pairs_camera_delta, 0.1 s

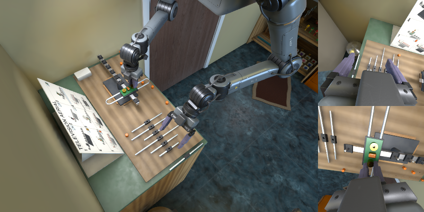R -133 -113 1046, -4 54 84, -85 -47 26, 17. L 52 123 825, -50 77 39, -68 -63 38, 94. Base. Camera 967, 4 -54 -84

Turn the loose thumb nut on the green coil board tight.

R: position x=+3 y=+3 z=-2 rotation rx=-1.0 ry=+13.7 rz=+21.5 grip=-17 | L: position x=-1 y=+0 z=+0 | base forward=+0 left=+0 turn_left=+0.0
